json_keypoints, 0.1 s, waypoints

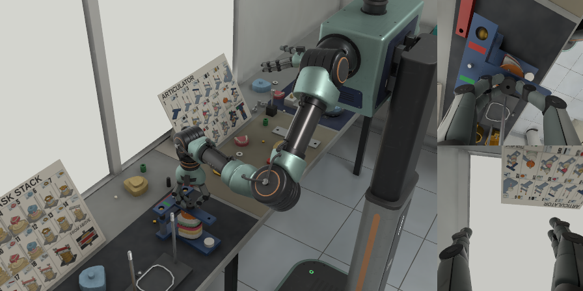R 472 -245 1135, 97 4 -24, -7 99 -12, 126, tips 0 -75 146, 12 74 147, -12 74 147. L 359 422 950, 0 1 -100, -94 -34 -1, 18, tips 0 17 144, 12 -18 145, -12 -19 146. Base. Camera -378 1319 2019, 47 -66 -59, -82 -58 0
{"right": {"points": [356.0, -249.7, 1164.3, 477.3, -317.5, 1143.8, 467.2, -172.8, 1126.2], "thumb": [0.0, -74.9, 145.6], "index": [11.5, 73.6, 146.7], "middle": [-11.5, 73.6, 146.7]}, "left": {"points": [358.6, 421.4, 1070.1, 341.1, 416.1, 950.0, 376.9, 428.9, 950.3], "thumb": [0.0, 16.6, 143.9], "index": [11.5, -17.6, 145.4], "middle": [-11.5, -19.5, 145.8]}, "base": [0.0, 0.0, 0.000]}

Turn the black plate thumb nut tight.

{"right": {"points": [357.6, -249.3, 1164.8, 479.0, -316.9, 1143.6, 468.3, -172.3, 1125.5]}, "left": {"points": [359.5, 425.2, 1066.4, 349.5, 431.3, 946.4, 369.0, 419.2, 946.4], "thumb": [0.0, -16.8, 123.0], "index": [11.5, 10.6, 131.5], "middle": [-11.5, 10.7, 132.0]}, "base": [-0.1, 0.0, 0.000]}
